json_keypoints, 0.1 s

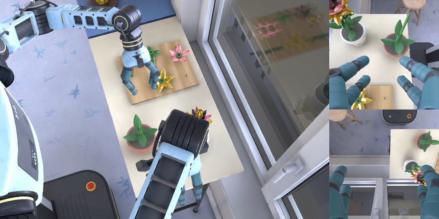R 439 -202 456, 0 0 -100, 0 100 0, 112, tips 19 -66 131, 19 66 131, -19 66 131, -19 -66 131. L 453 154 224, 0 -56 -83, -100 1 0, 46, tips 19 31 131, 19 -31 131, -19 -31 131, -19 31 131. Base. Camera 329 -411 1263, 14 40 -90, 95 -32 0
{"right": {"points": [439.1, -201.9, 575.9, 438.8, -267.7, 455.8, 438.8, -136.0, 455.9], "thumb": [18.6, -65.9, 131.2], "index": [18.6, 65.7, 131.2], "middle": [-18.6, 65.7, 131.2], "ring": [-18.6, -65.7, 131.2]}, "left": {"points": [453.7, 220.5, 323.6, 420.2, 154.1, 223.9, 486.2, 153.2, 224.2], "thumb": [18.6, 31.4, 131.3], "index": [18.6, -30.9, 131.0], "middle": [-18.6, -31.4, 131.4], "ring": [-18.6, 30.6, 131.2]}, "base": [0.0, 0.0, 0.000]}

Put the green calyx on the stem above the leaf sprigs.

{"right": {"points": [439.0, -202.0, 575.8, 438.8, -267.9, 455.8, 438.9, -136.2, 455.9]}, "left": {"points": [468.2, 279.7, 301.5, 450.4, 206.9, 202.1, 515.0, 221.0, 202.2], "index": [18.6, -31.3, 131.7], "middle": [-18.6, -31.3, 131.5], "ring": [-18.6, 30.4, 130.8]}, "base": [-0.1, 0.0, 0.000]}
